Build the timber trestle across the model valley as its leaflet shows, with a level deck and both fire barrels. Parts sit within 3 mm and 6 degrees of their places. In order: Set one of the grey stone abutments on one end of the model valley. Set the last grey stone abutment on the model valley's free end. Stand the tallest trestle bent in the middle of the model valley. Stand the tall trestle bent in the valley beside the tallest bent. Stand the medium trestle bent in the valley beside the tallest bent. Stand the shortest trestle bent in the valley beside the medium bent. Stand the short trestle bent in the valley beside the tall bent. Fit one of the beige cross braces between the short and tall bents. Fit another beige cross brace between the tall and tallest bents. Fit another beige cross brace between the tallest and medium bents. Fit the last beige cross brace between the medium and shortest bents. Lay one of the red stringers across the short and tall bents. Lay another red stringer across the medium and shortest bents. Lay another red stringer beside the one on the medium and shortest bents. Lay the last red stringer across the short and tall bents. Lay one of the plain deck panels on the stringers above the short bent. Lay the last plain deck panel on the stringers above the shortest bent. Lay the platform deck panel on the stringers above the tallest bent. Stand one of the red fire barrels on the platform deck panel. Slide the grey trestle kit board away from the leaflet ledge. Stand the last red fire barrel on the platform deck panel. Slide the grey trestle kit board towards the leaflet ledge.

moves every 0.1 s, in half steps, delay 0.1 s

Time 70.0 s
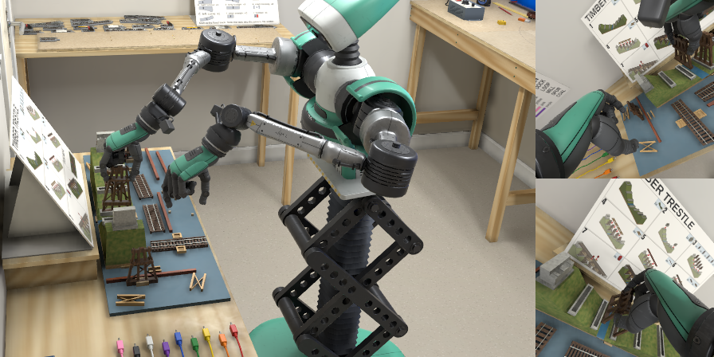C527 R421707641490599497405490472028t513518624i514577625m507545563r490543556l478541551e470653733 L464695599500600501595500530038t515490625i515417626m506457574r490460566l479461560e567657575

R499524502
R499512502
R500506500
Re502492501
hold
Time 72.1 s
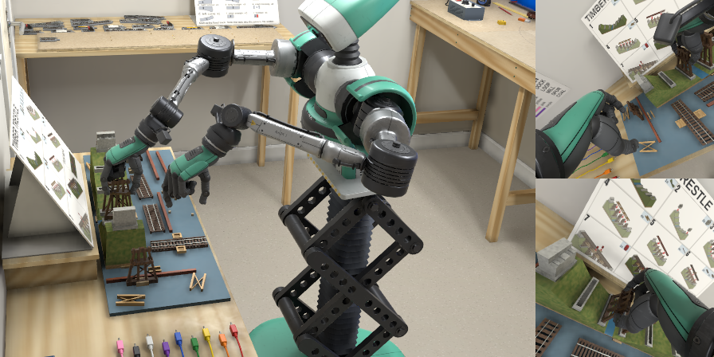C527 R421714642498600494404496473028t514518624i514577625m507545563r490543556l478541551e470657734 L464695599500600501595500530038t515490625i515417626m506457574r490460566l479461560e567657575

R498500499501500496500
hold
hold
R498502499501500498500
R494506498502500494500
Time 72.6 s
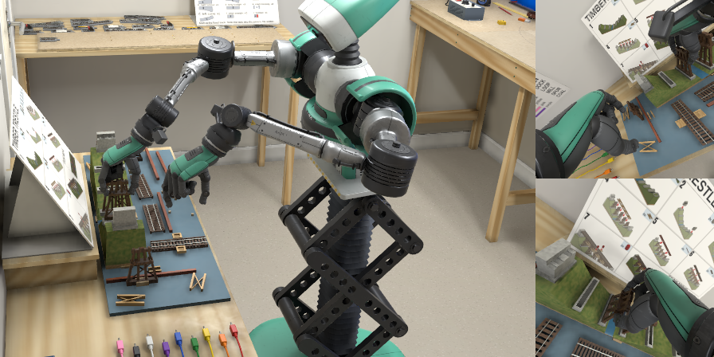C527 R420714642500600495404498473028t514518624i514577625m507545563r490543556l478541551e470657733 L464695599500600501595500530038t515490625i515417626m506457574r490460566l479461560e567657575

R494508498
R496508499t501518497i502483497
Rt501506499i501494499
Rt500499500i500501500
Rt500499500i500501500
Rt500498500i500502500
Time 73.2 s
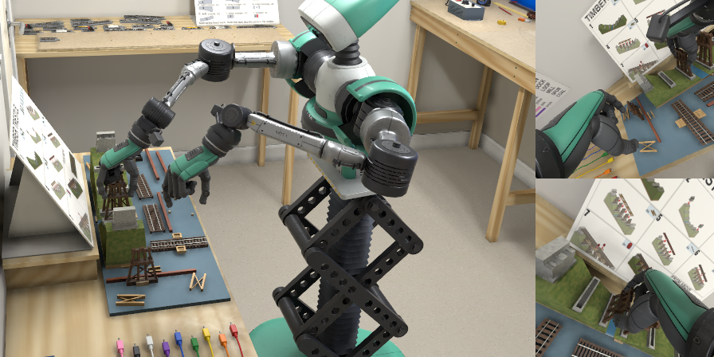C527 R420716641502600495404501473031t514515624i514579625m507545563r490543556l478541551e470658731 L464695599500600501595500530038t515490625i515417626m506457574r490460566l479461560e567657575

Rt500498500i500502500
Rt500494500i500506500m500499502r500499501l500499501
Rt501495500i500504500m500499505r500499502l500499504
Rm500499506r500498506l500499503
Rt501499500m500500506r500499504l501499506
Rm500500506r500498506 L498498499t500501500i500498500
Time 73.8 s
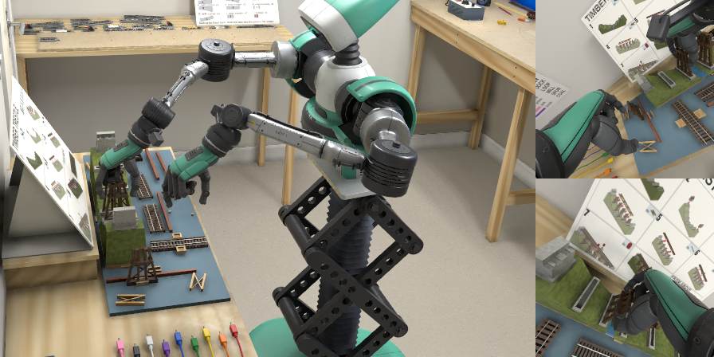C527 R420716641502600495404501473039t515510624i514583625m507544568r490542560l478540554e470658731 L464695599500600501595500530038t515490625i515417626m506457574r490460566l479461560e567657575

R500492500m500500505r500499505l501499504 L493492496
R501482502l500500502 L482490490
R501464504 L465502479
R501452511m500500501r500500501l500500501 L446520469
R502444536 L434546462e450498508
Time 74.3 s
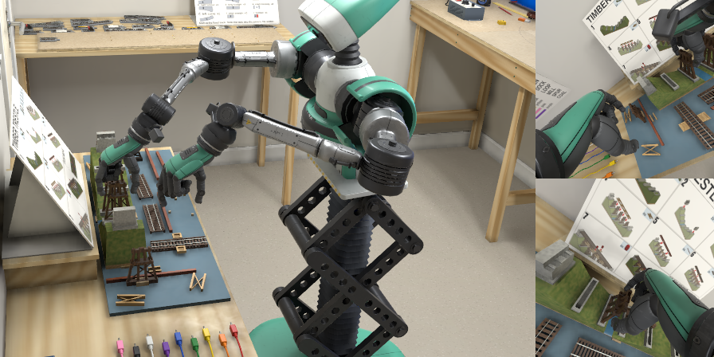C527 R420711642502600495404501473039t515510624i514583625m507544573r490540565l478539559e470656733 L459694596500600501595500530040t515491625i515415626m506457574r490460566l479461560e561657576

R503442566 L427562464
R504446599502500499500e488462597 L436568470499498502500
R506456621e494466617 L447564480
R508466634 L464550487
R510472636502498499500 L477536493
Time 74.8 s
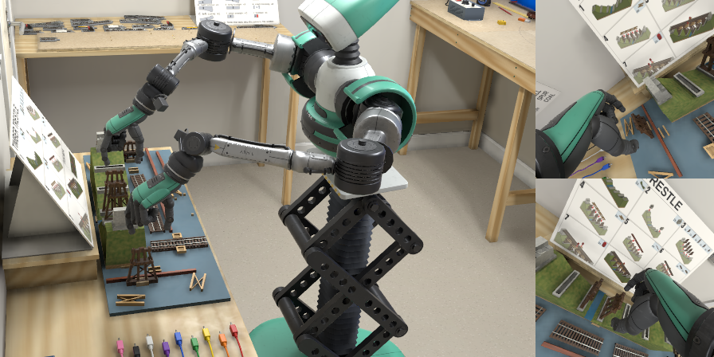C527 R421698663501600496404500473039t515510624i514583625m507544574r490540566l478539560e468648758 L444709588500600501595499530040t515491625i515415626m506457574r490460566l479461560e550659578

R510482636 L490524497
R510486636e532500624 L498516499
R509490638502500499500e544504619
R509490638504500499500e552510613 L500500500
R509492638e562512608
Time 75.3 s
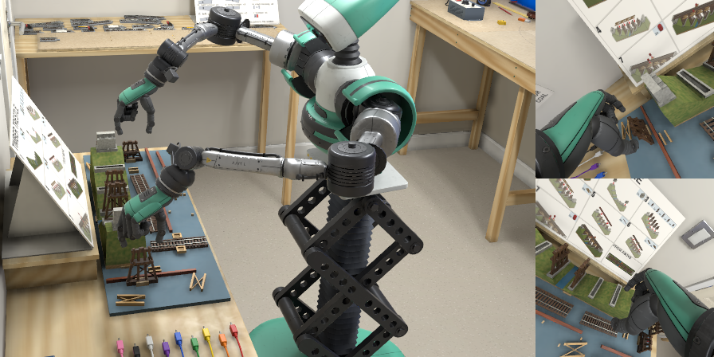C527 R423694697501600497404500473039t515510624i514583625m507544574r490540566l478539560e477649789 L442714588500600501595500531040t515491625i515415626m506457574r490460566l479461560e549660578

R510494636 L500500500
R508498621502500501500
R507500604
R506504579502498499500
R504506556
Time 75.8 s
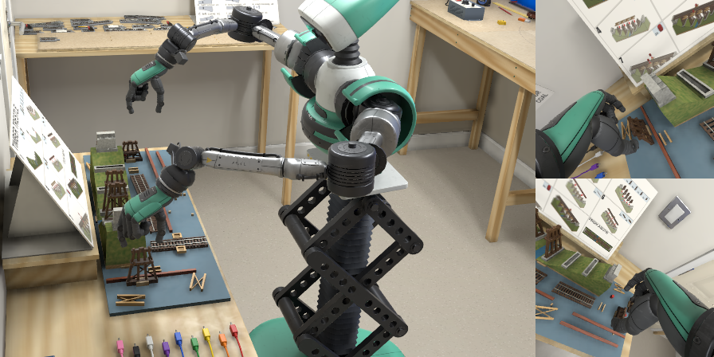C527 R424693727500600498404499472039t515510624i514583625m507544574r490540566l478539560e493654809 L442714588499600501595500531040t515491625i515415626m506457574r490460566l479461560e548660578

R501510532
R501508517
R500506506
hold
R500500500
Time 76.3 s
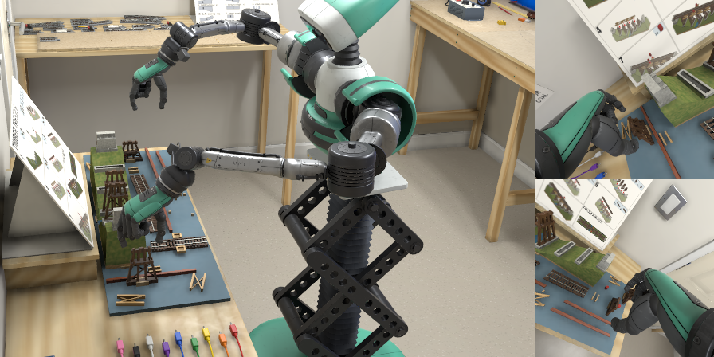C527 R425695734501600499404500472039t515510624i514583625m507544574r490540566l478539560e496656812 L442714588499600501595500531040t515491625i515415626m506457574r490460566l479461560e548660578

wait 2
L500508500
L500518500
L500528500500502500500
L500534500
L500536500
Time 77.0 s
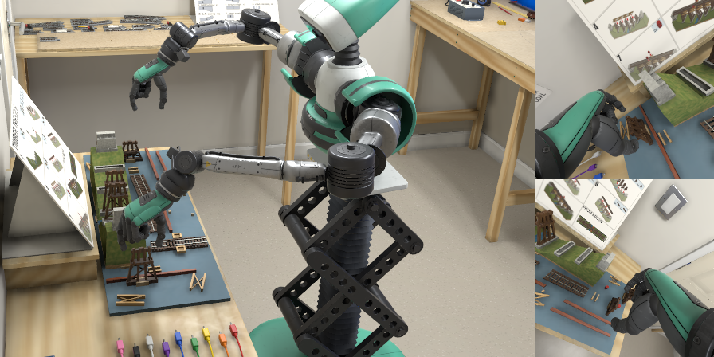C527 R425695734501600499404501472039t515510624i514583625m507544574r490540566l478539560e496656812 L441718587500600501595500530040t515491625i515415626m506457574r490460566l479461560e548662578

L502534501e493504502
L502530501
L500522500
L502516501
L500508500
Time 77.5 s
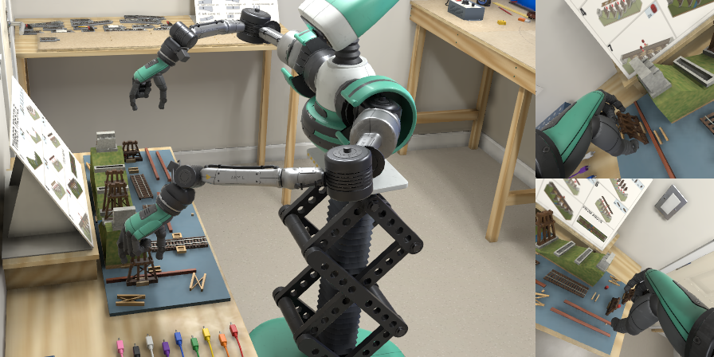C527 R425695734501600499404501472039t515510624i514583625m507544574r490540566l478539560e496655812 L441726587499600501595500530040t515491625i515415626m506457574r490460566l479461560e547663579

hold
hold
hold
Lt500495500i500505500
Lt500490500i500511500
Lt500489500i500511500
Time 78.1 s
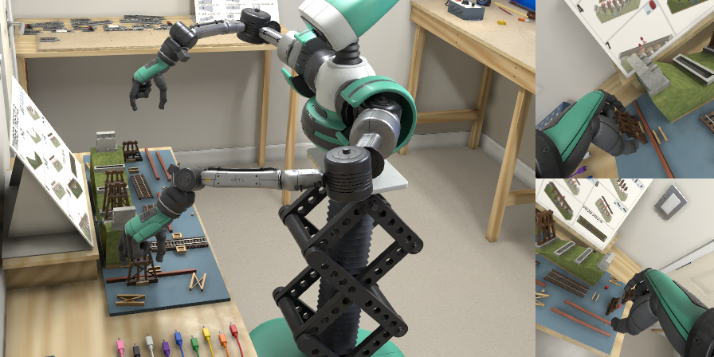C527 R425695734501600499404501472039t515510624i514583625m507544574r490540566l478539560e496655812 L441726587499600500595500530037t515489625i515417626m506457574r490460566l479461560e547664579

Lt500499500i500502500
Lt500492499i501508499m500500498r500500498l500500498
Lt501483497i502517497m500500497r500500497l500500497
Lt502477495i503522495m500500497
Lm500500497r500500497l501500497
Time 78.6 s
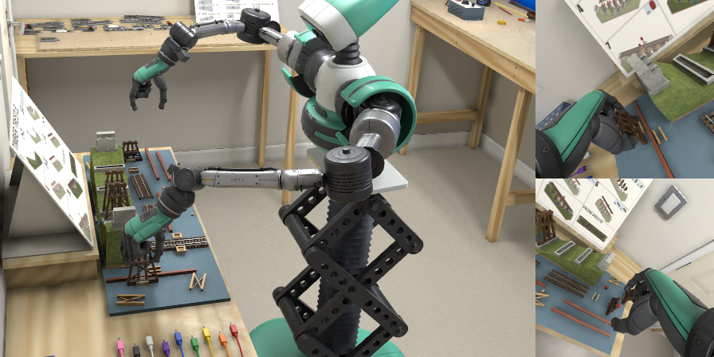C527 R425695734501600499404501472039t515510624i514583625m507544574r490540566l478539560e496655812 L441726587499600500595500530028t515483624i515423625m506457572r491460564l479461558e547664579

Lt502476495i503524494m500500497r500500497
Lm500500497l501499498
Lm500500497r500500497l500500498
Lm500500497l500500498
Lm500500497r499500497l500500498
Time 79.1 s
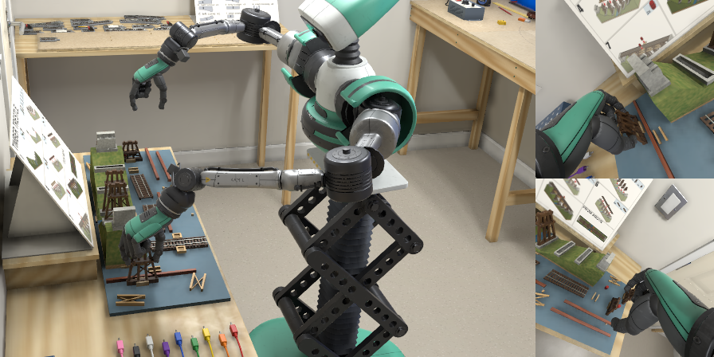C527 R425695734501600499404501472039t515510624i514583625m507544574r490540566l478539560e496655812 L441726587499600500595500530028t515483624i516424625m506456567r491460560l479461554e547664579

L500498500
L500492500m500499497r499499498l500499498
L500484500
L502470501
L499454502m500499499r500498499l500499499
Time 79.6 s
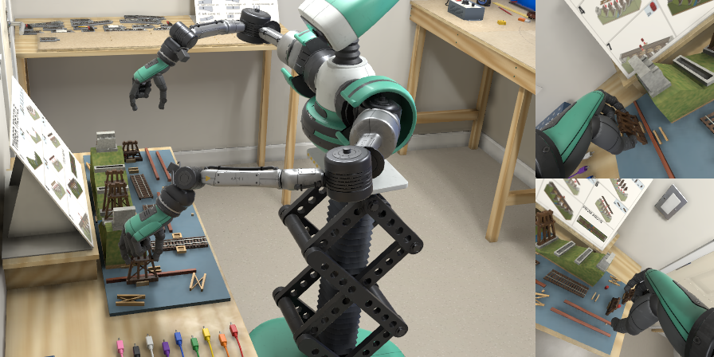C527 R425695734501600499404501472039t515510624i514583625m507544574r490540566l478539560e496655812 L441725587500600500595500530028t515483624i516424625m506456563r490460557l479460552e548663579

L499434504
L497418510499500502500
L495402517e495468503
L490392528499500502500e488462507
L484392545499500502500
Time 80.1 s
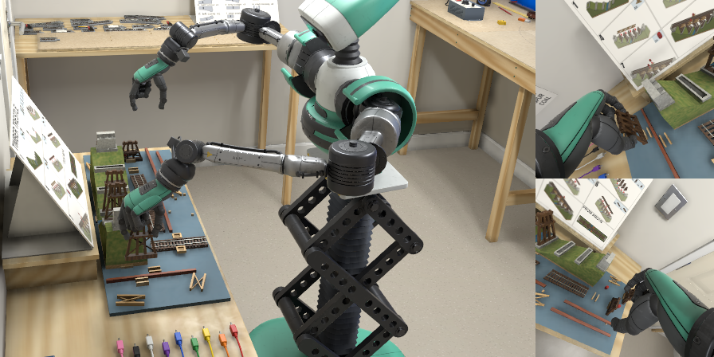C527 R425695734501600499404501472039t515510624i514583625m507544574r490540566l478539560e496656812 L441705590498600500595502530029t515483624i516424625m506455563r490458556l478459551e548656579

L477400562499500502500
L473416577499500502500
L467430588499500502500
L464450600499500502500e445466538
L462466608499500504500
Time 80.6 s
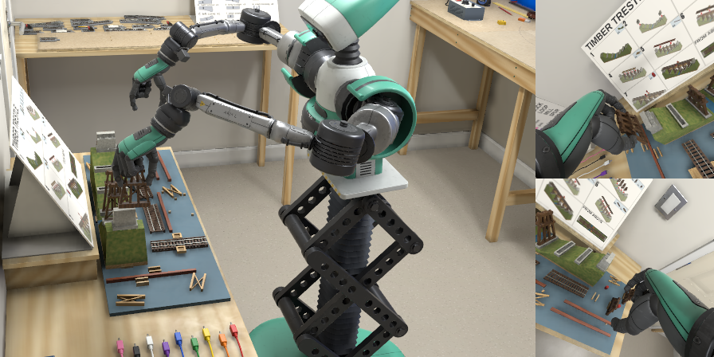C527 R425695734501600499404501472039t515510624i514583625m507544574r490540566l478539560e496656812 L434683608496600500595504530029t515483624i516424625m506455563r490458556l478459551e536648585

L461484611t503476495r500499499l500499500
L460496613499500504500
L460506613e434488560
L461512611499500504500e440490561
L461516611e440496568
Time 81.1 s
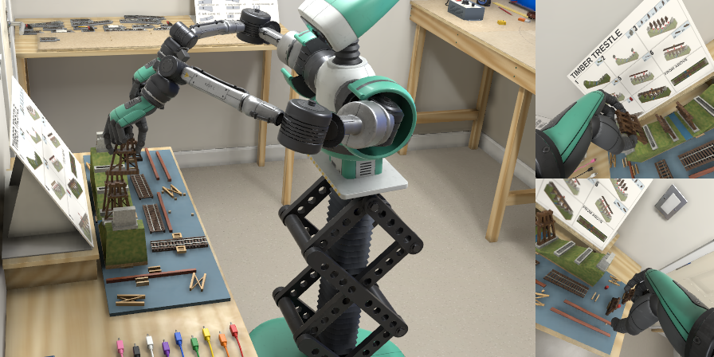C527 R425695734501600499404501472039t515510624i514583625m507544574r490540566l478539560e496656812 L424681636494600499595506530029t516483624i516424625m506455563r490457556l478458551e520644599

L461522609499500504500e441502572
L462530608e449506574
L462538606501500504500e449514579
L467556597501500504500e457522573
L473570584499500504500
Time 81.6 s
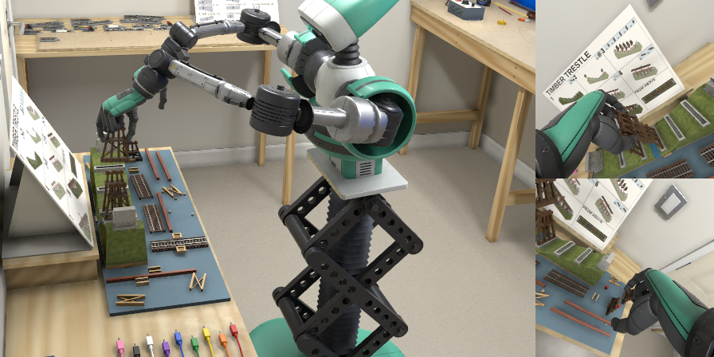C527 R425695734501600499404501472039t515510624i514583625m507544574r490540566l478539560e496655812 L413689663492600499595508530029t516483624i516424625m506455563r490457556l478458551e506647619

L481580557
L489578530499500504500
L495566509
L501550502
L502530499
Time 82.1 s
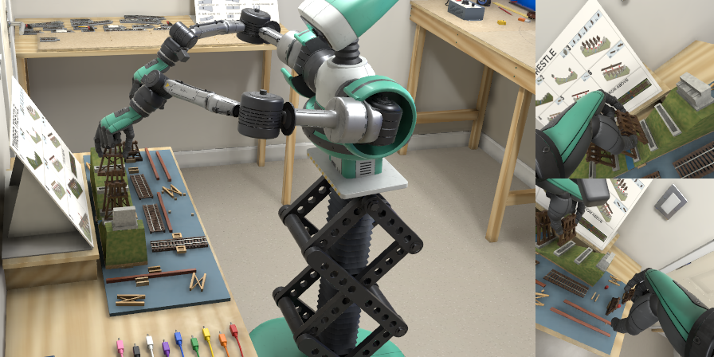C527 R425695734501600499404501472039t515510624i514583625m507544574r490540566l478539560e496655812 L410707674490599497595510530029t516483625i516424625m506455563r490457556l478458551e502655626

L501518498
hold
L500502500
hold
hold
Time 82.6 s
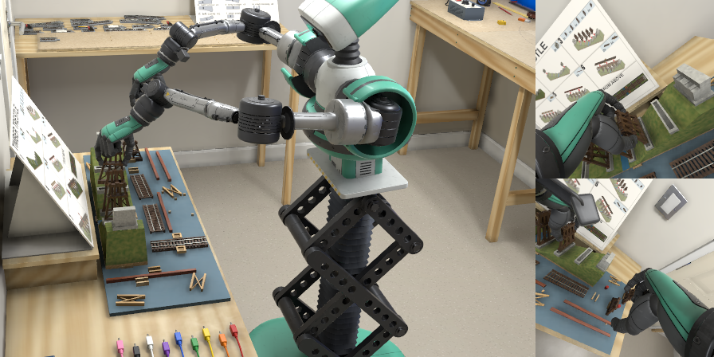C527 R425695734501600499404501472039t515510624i514583625m507544574r490540566l478539560e496655812 L410710673490599497595511530029t516483625i516424625m506455563r490457556l478458551e502657626

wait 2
L501502498502500499500
L502506494504500499500e502498492
L502508494
L501504498
L502504501
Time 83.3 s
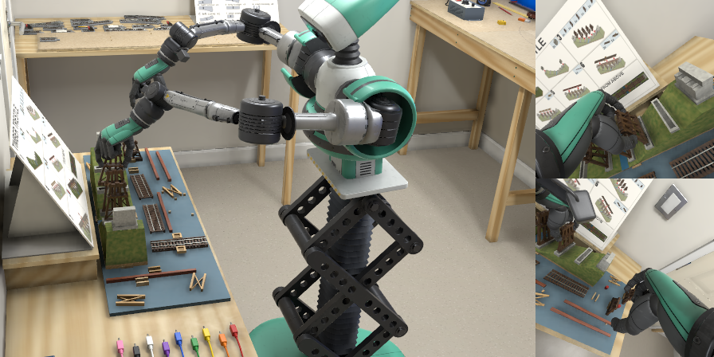C527 R425695734501600499404501472039t515510624i514583625m507544574r490540566l478539560e496656812 L410711673490599499595510530029t516483625i516424625m506455563r490457556l478458551e503656625

L502506501
L506506502
L508504502
L506504502501500498500
L500504500502500494500
